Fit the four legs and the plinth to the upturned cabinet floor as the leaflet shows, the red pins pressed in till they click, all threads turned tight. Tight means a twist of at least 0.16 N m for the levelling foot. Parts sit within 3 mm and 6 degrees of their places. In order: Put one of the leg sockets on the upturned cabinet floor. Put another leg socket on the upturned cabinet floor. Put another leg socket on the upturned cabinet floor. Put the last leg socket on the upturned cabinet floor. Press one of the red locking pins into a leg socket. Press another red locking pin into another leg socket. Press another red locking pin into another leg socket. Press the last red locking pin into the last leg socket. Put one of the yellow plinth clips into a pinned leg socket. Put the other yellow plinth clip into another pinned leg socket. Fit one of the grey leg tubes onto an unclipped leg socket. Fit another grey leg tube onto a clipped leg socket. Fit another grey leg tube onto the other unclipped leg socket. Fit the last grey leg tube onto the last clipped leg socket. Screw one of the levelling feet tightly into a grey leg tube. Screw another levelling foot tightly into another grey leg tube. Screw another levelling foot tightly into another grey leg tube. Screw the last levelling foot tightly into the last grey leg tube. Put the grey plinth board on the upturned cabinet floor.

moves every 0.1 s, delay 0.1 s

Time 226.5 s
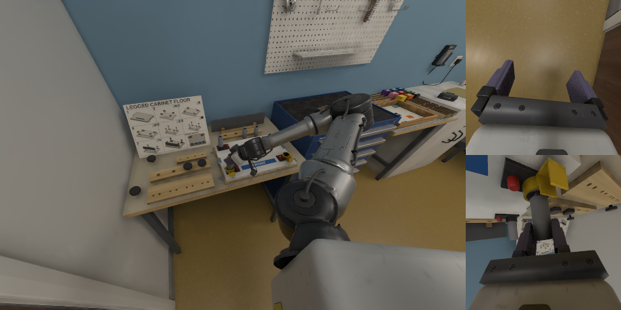C544 R494639379440572534450499414029e592564354 L513779132527584454404518477094e492663180 E415544

R500509500
R500510500e500512501
R500512500
R500501498500500500500
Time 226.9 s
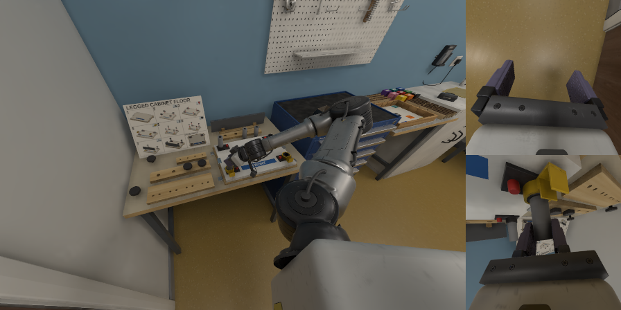C544 R494640379439571535450499414029e593566354 L513779133527584454404519477094e492663180 E415544

R500501499
R500501500499500499500 L501499498
hold
hold
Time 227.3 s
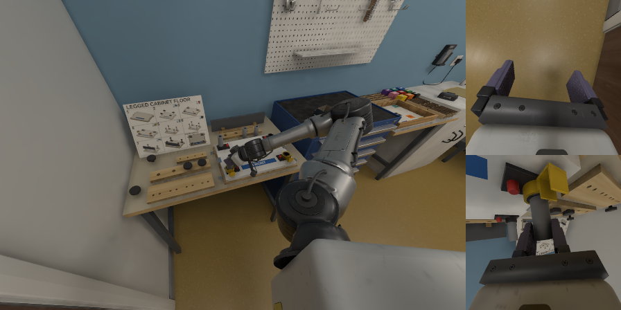C544 R494640379439571535450499413029e593566354 L513779132527584454404519477094e492663180 E415544

hold
R500501500500501499517
R500501501
hold
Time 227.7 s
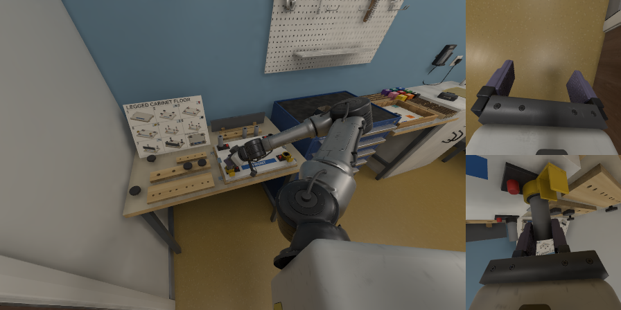C544 R494640379440572535449499414029e593566354 L513779132527584454404518477094e492663180 E415544

hold
hold
hold
hold
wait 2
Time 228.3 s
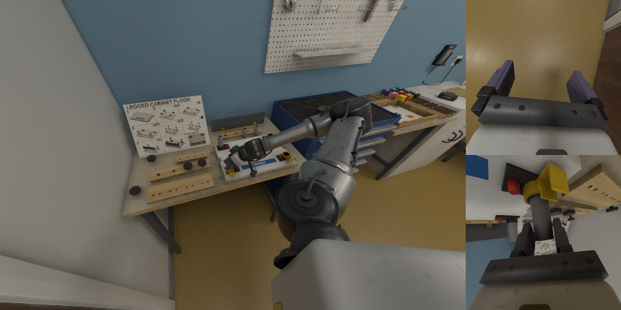C544 R494640379440572535449499414039e593566354 L513779132527584454404518477094e492663180 E415544

hold
hold
R500494500
R500487500
R501475505499502500500
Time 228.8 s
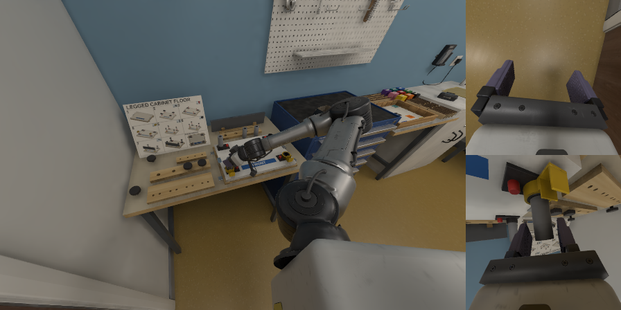C544 R494639379440572535449499414046e592565354 L513779132527584454404518477094e492663180 E415544

R503465511498505499500
R509467526495511498500
R514477543492519497500
R518488557491525496500
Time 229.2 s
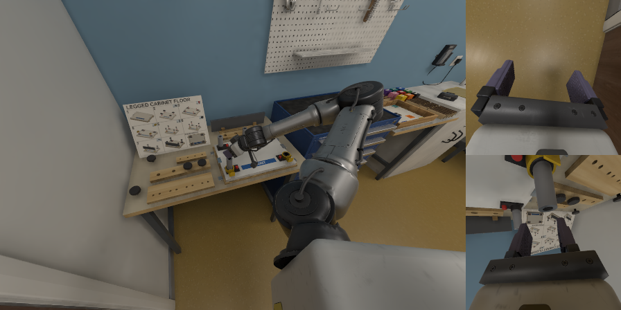C544 R496627384444574537442497418046e591552352 L513779132527584454404519477094e492663180 E415544

R519496562490528495500
R521500564489529494500e473491514
R522502564488529494500e474502517
R522502564488530495500e475511519
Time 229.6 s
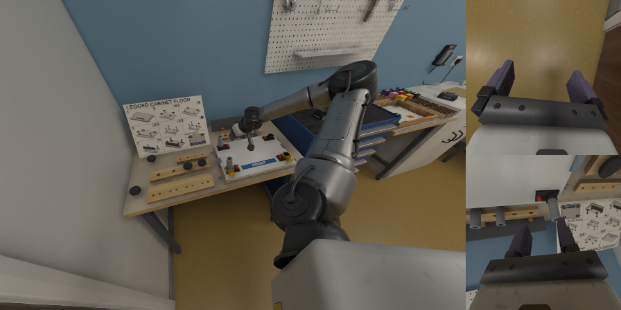C544 R504624410466584543415492448046e581543356 L513779132527584454404519477094e492663180 E415544

R522502563489530495500e472518521
R521504561489529494500e468524522
R520506558490527494500e463530524
R518514552491525495500
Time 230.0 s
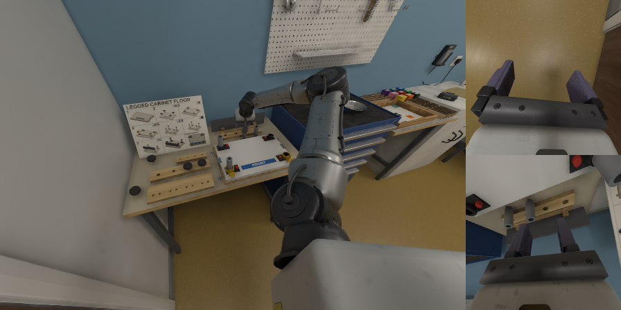C544 R513625436490593537401493489046e569550364 L513779132527584454404519477094e492663180 E415544

R516527544492521495500
R511531530494515496500
R506525515498508498500
R503514505500503499500
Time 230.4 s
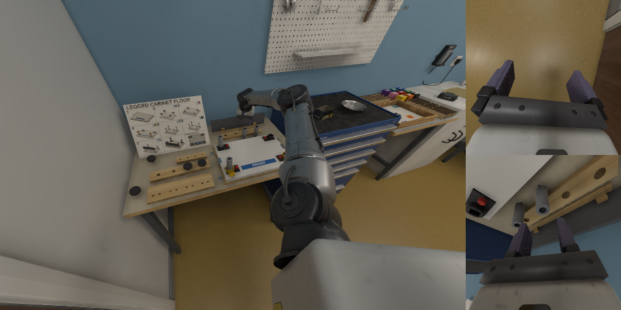C544 R520635455506597525402500522046e550567373 L513779132527584454404518477094e492663180 E415544

R502506502
hold
hold
R499501499
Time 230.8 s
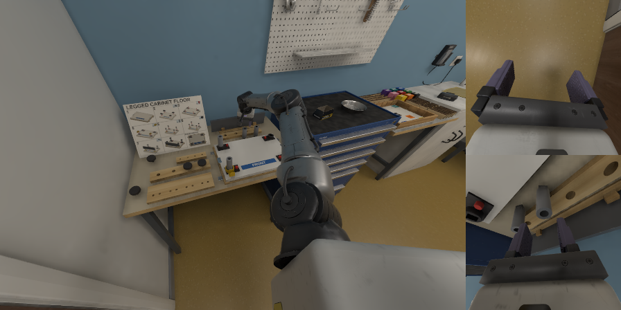C544 R520637456506597525403501523046e549568374 L513779132527584454404518477094e492663180 E415544

R499506500
R499513500
R498518500
R498521500500499501500
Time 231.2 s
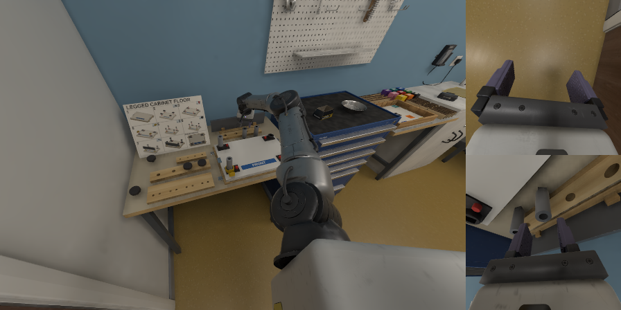C544 R520640456507597525403501523046e548569374 L513779132527584454404519477094e492663180 E415544

R499523500
R500522500
R500517500
R500511500
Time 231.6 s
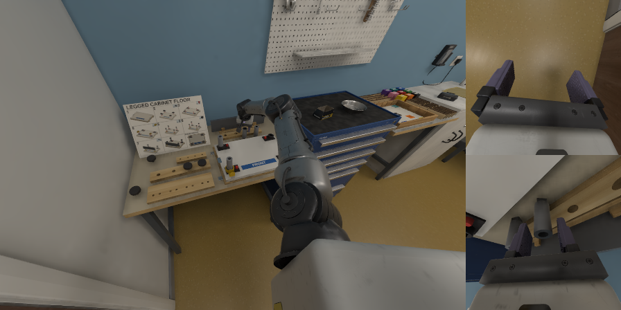C544 R520649456505597525402500522046e545574374 L513779132527584454404518477094e492663180 E415544

R500505501
hold
hold
hold
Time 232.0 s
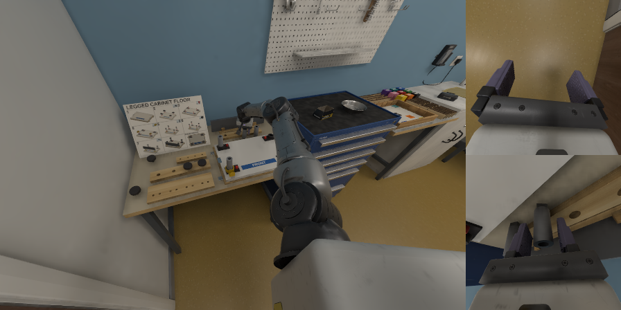C544 R520652456505597525402500522046e544575375 L513779132527584454404518477094e492663180 E415544

R500500500500500500460
R500500500500500500460
R500500500500500500460
hold
R500500500500500500460
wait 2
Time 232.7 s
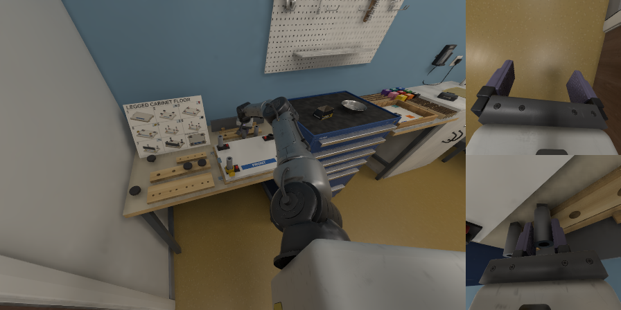C544 R519652456505597525402500522029e544575375 L513779132527584454404518477094e492663180 E415544

hold
R500496500
R500490500
R500479500
R500466500
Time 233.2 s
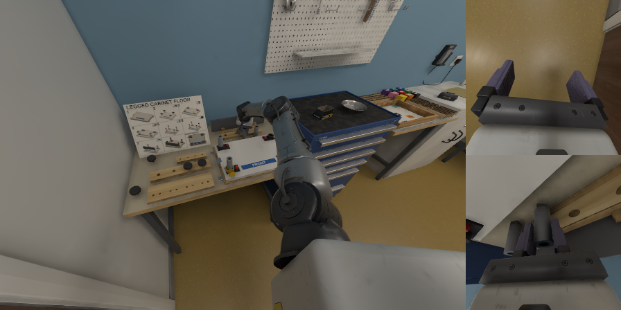C544 R520650456506597525402500522029e544574375 L513779132527584454404518477094e492663180 E415544

R507459500500502500500
R518459499500506500500
R534468496500511500500e526479494
R549481494500516500500
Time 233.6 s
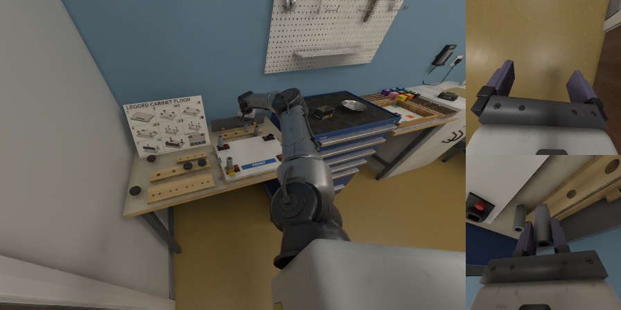C544 R523635456507597525403500526029e551566373 L513779132527584454404518477094e492663180 E415544

R560492493500519500500
R564498493500521500500
R561499494500520500500
R555500494500518500500
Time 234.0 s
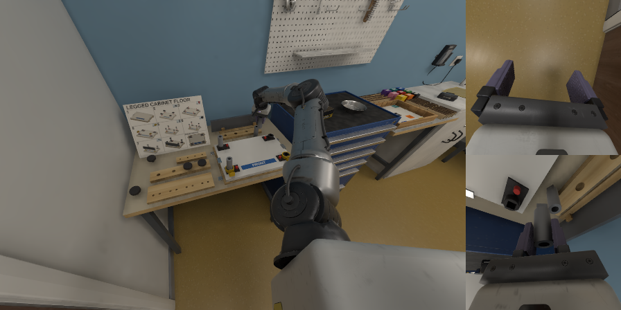C544 R550630453514597522416500553029e565557368 L513779132527584454404518477094e492663180 E415544

R542503495500514500500
R525507497499509499500
R511507499
R503504500500501500500
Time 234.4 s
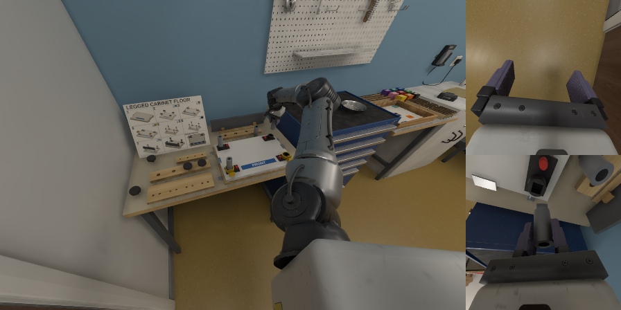C544 R565632451518597519426500567029e568558367 L513779132527584454404519477094e492663180 E415544

hold
hold
hold
R498501498500503500500
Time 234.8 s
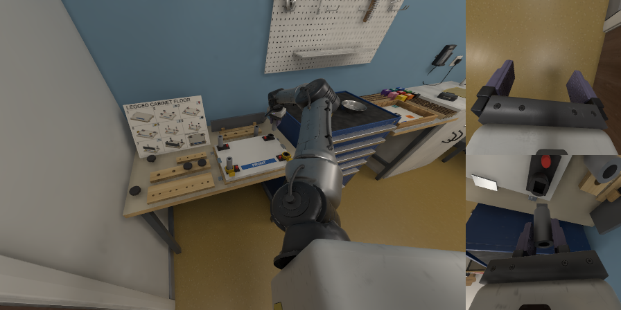C544 R566632451517597519426500568029e568558367 L513779132527584454404519477094e492663180 E415544

R496504496500507500500
R494507493500512500500
R492509491500515501500
R492510491500514501500
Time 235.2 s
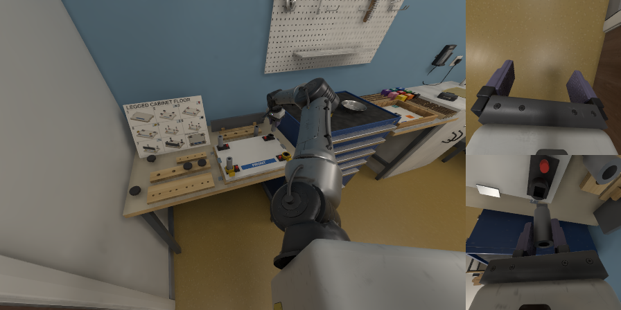C544 R564634450519597517434500575029e567557367 L513779132527584454404519477094e492663180 E415544

R494510494500510500500
R498508497500505500500
R499505499
R500502500
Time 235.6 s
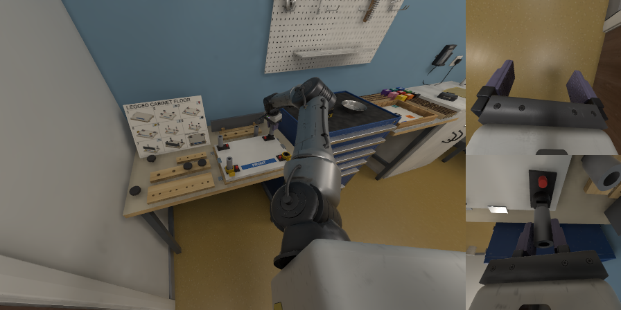C544 R562638447521597514446499584029e565557368 L513779132527584454404518477094e492663180 E415544

hold
hold
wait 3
R501502500
R501504500
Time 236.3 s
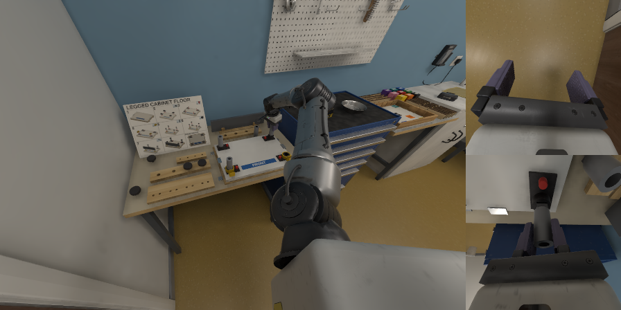C544 R562639447521597514446499584029e565558368 L513779132527584454404518477094e492663180 E415544

R500505500
R500505500
R500506500
R500508500e501507501
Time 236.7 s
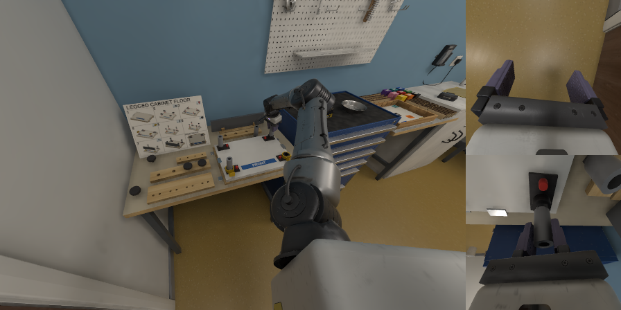C544 R562640447521597514446499584029e564559369 L513779133527584454404518477094e492663180 E415544

R500509500
R499510499
R499510499
R499511499
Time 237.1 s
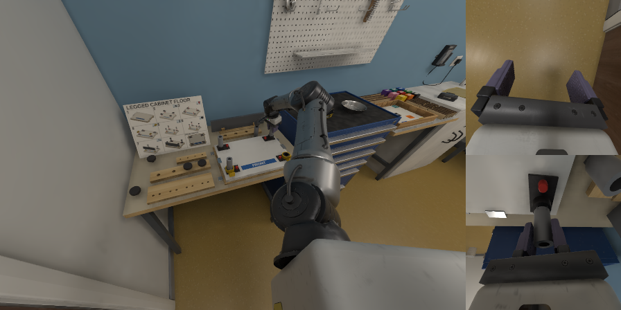C544 R562642447521597514446499584029e565560369 L513779132527584454404519477094e492663180 E415544

R499512499
R499512499
R500501499
hold
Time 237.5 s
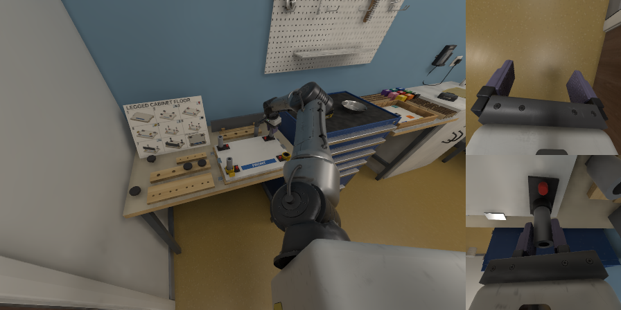C544 R562643447521597514446499584029e564561369 L513779133527584454404518477094e492663180 E415544

hold
L500500501
hold
hold
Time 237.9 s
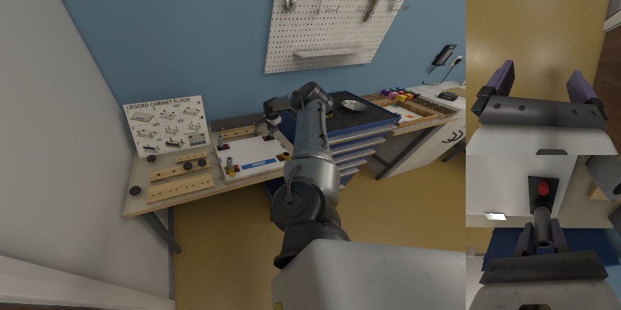C544 R562643447521597514446499584029e564560369 L513779132527584454404518477094e492663180 E415544

R500501500500500500517
hold
hold
hold
hold
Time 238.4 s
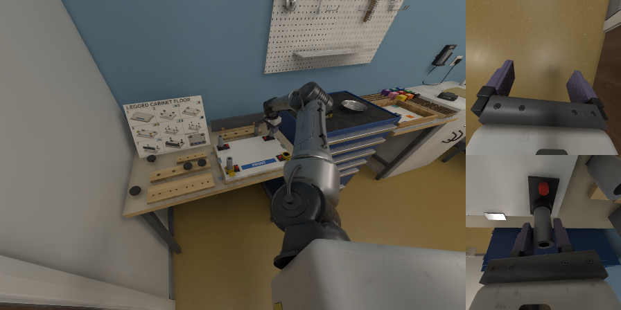C544 R562643447521597514446499584040e564561369 L513779132527584454404518477094e492663180 E415544

L500500500
R499499499
R499494499
R499487500501499500500
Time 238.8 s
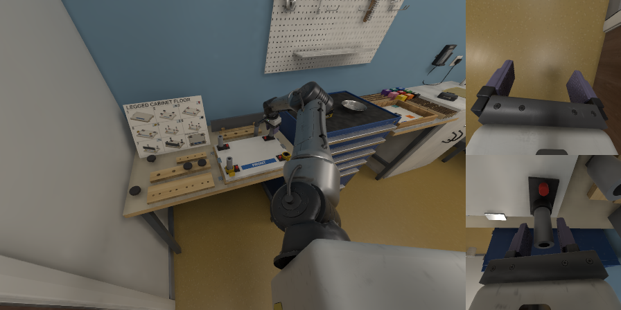C544 R562643447521597514446499584046e564560369 L513779132527584454404518477094e492663180 E415544

R498478503501497500500
R493472506500492500500
R483476511499483500500
R473486517500474499500
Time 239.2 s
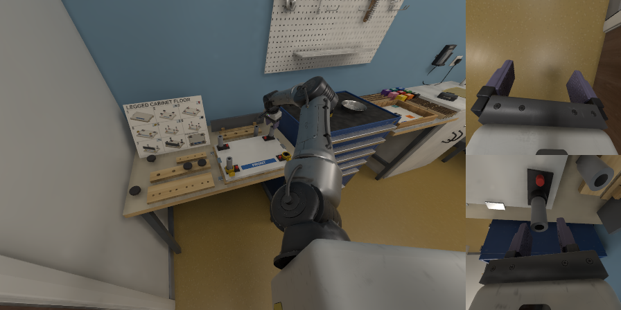C544 R558632449519597517435499576046e566556368 L513779132527584454404519477094e492663180 E415544

R466495522500468499500
R463500523500465499500
R467507521500468500500
R474513517500473500500
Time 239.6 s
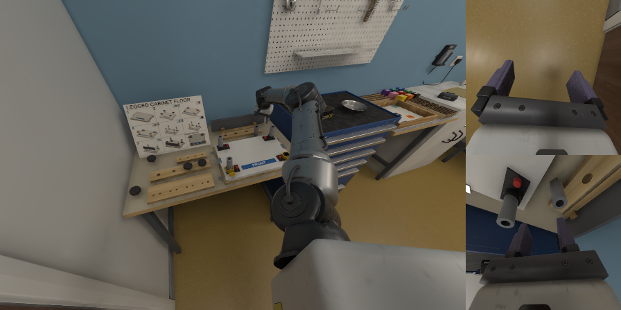C544 R545631458511597524409500542046e560561370 L513779132527584454404518477094e492663180 E415544

R484515510501483500500
R492513505501492500500
R498508502
R499503501500499500500
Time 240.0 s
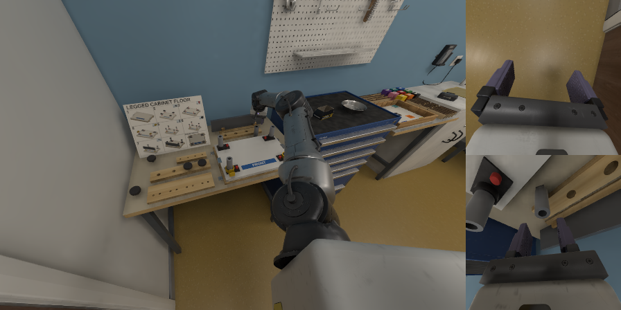C544 R539637462506596526402500522046e554569373 L513779132527584454404518477094e492663180 E415544

hold
hold
R500506500
R500513500
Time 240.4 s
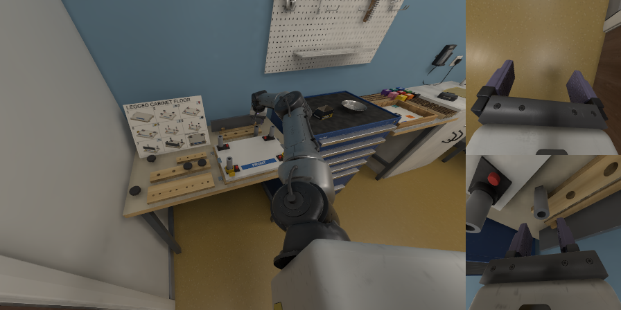C544 R539638462505596526402500522046e553570373 L513779132527584454404518477094e492663180 E415544

R500519500
R500521500
R500523500
R501522501
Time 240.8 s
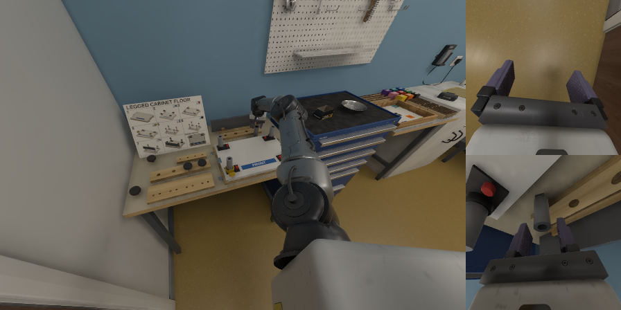C544 R539647462505596526402500522046e549574374 L513779132527584454404518477094e492663180 E415544

R500517500
R500510500
R500505501
hold
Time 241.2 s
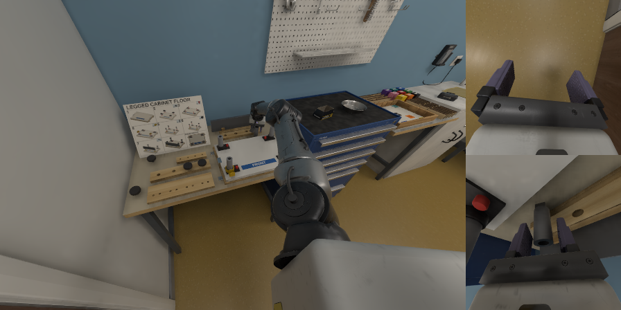C544 R539652462505596526402500522046e546578374 L513779132527584454404518477094e493663180 E415544

R500500500
hold
hold
hold
R499500500500500499460
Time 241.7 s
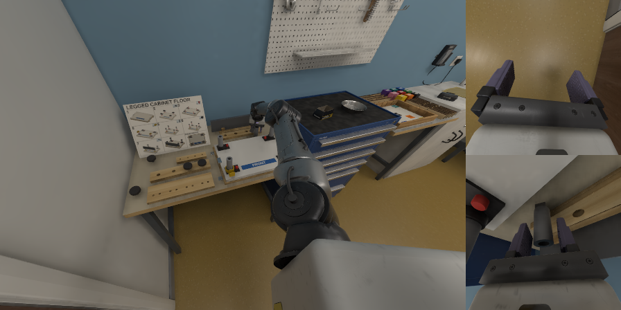C544 R539652462505596526402500522046e546578374 L513779132527584454404518477094e492663180 E415544

R500500500500500499460
R500500500500500500460
hold
R500500500500500500464
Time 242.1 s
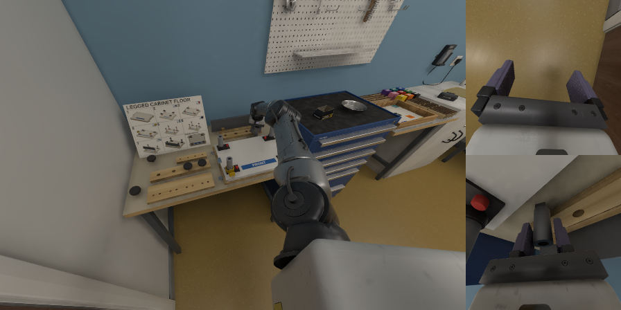C544 R539652462506596526402500522030e546578374 L513779132527584454404518477094e492663180 E415544

hold
R500497500
R500490500
R500478500
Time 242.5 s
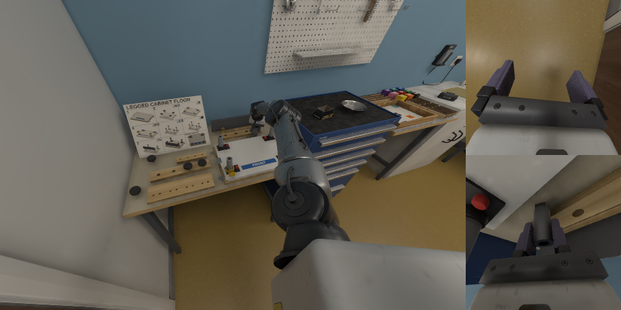C544 R539650462506596526402500522029e547577374 L513779132527584454404518477094e492663180 E415544

R500464500
R502454499
R503450496
R509455487e533471489
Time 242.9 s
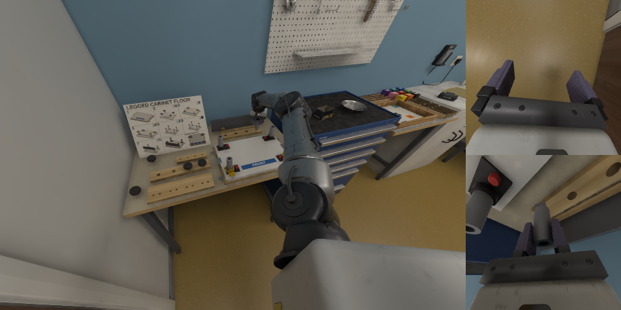C544 R540635461506596526402500522029e553570373 L513779132527584454404519477094e492663180 E415544

R518465474e544465482
R528478461
R535491451
R538500445
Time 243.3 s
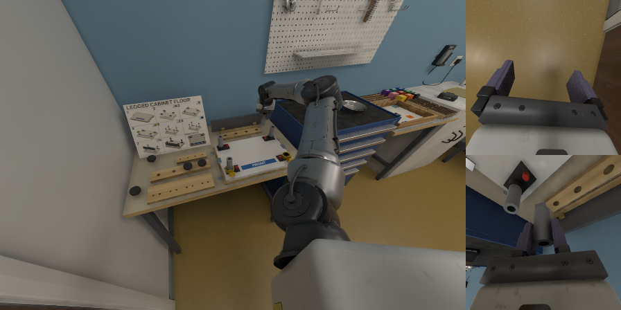C544 R550622446506596527402501522029e575551362 L513779132527584454404519477094e493663180 E415544

R539502444
R539502444
R539503444
R536510448
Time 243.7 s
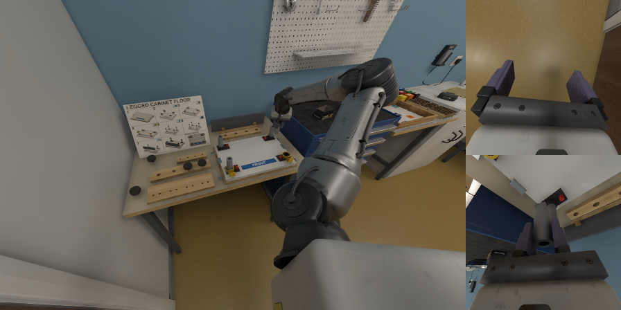C544 R564622426506596527402500521029e588540350 L513779132527584454404518477094e493663180 E415544

R531520456e524494472
R522525468
R512522482
R504515493
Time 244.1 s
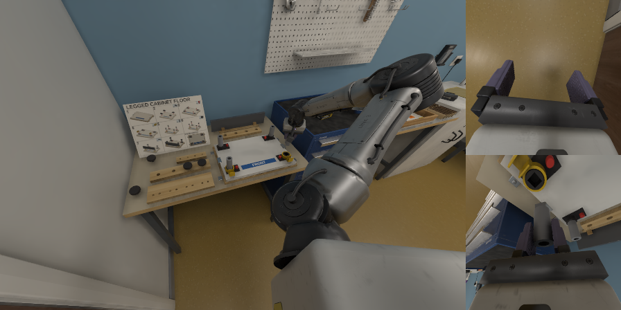C544 R575629410506596526402500522029e598536338 L514779132527584454404519477094e492663180 E415544

R501507499
hold
hold
hold
R500500499500504500500
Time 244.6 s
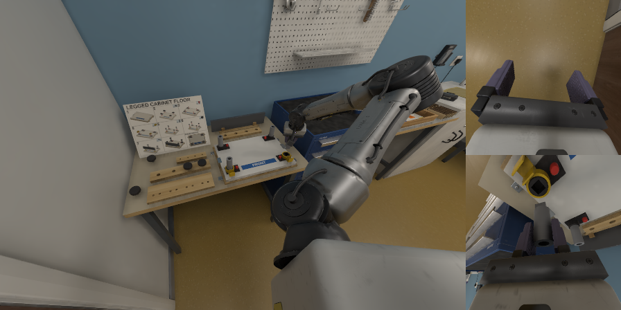C544 R576632409506596526402500522029e599537338 L513779132527584454404518477094e492663180 E415544

R500501498500510500500
R499502497500518500500
R499503496500525500500
R500504494500529501500
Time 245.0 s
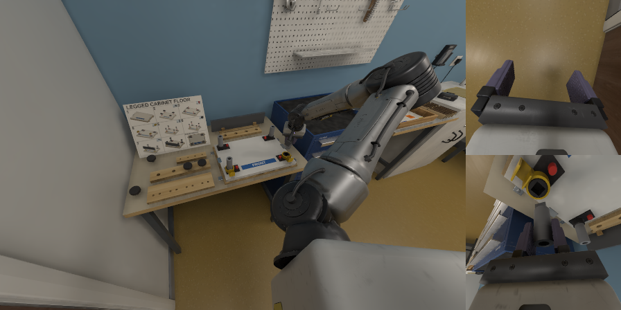C544 R576632408511596524408500540029e594534341 L513779132527584454404519477094e492663180 E415544

R500504494500531501500e487494509
R500504494500532500500e487496509
R500504494500531500500e486496509
R500504493500531501500e487497508
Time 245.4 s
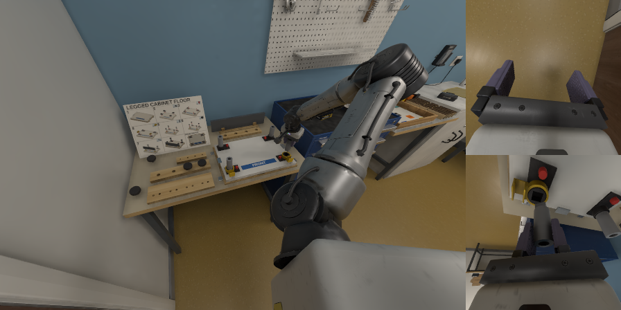C544 R576634406519596518431500573029e590532344 L513779132527584454404519477094e493663180 E415544

R500503494500530501500e489498508
R500504495500524500500e491500507
R500505497500516500500
R499506498500508500500
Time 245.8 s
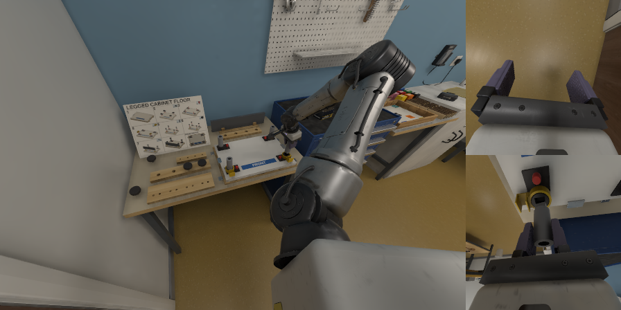C544 R576636403524597509467499594029e585531347 L513779132527584454404518477094e492663180 E415544

R500505500500503500500
R500503500
hold
hold
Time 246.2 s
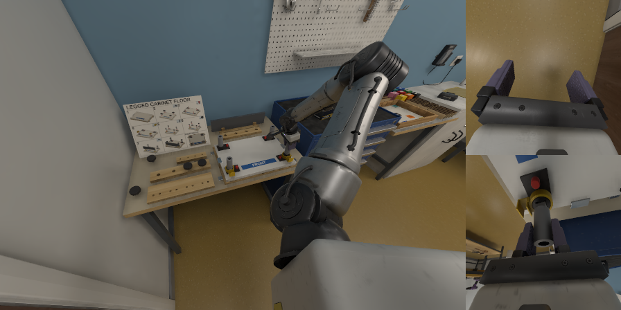C544 R576638403525597507474499597029e584532348 L513779132527584454404518477094e492663180 E415544

R500500500
R501501500500500499500
R501502500
R500504500
R500505500
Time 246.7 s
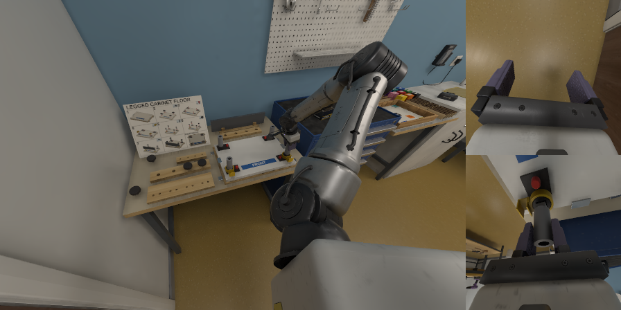C544 R576638403525596507474499597029e583532349 L513779132527584454404518477094e492663180 E415544

R500506500
R500507500
R500509500
R500510500
